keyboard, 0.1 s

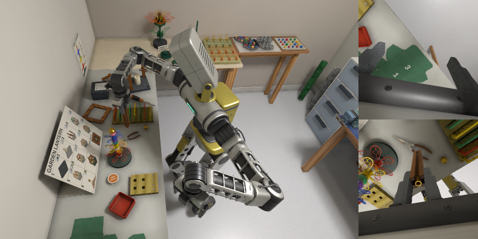R -258 886 817, 1 100 0, 30 0 95, 20. L 75 785 287, -1 100 0, 72 0 -70, 110. Base. Camera 1925, 4 76 65, 100 -5 0

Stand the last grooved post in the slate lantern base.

R> a12 r1 w11 e1 x10
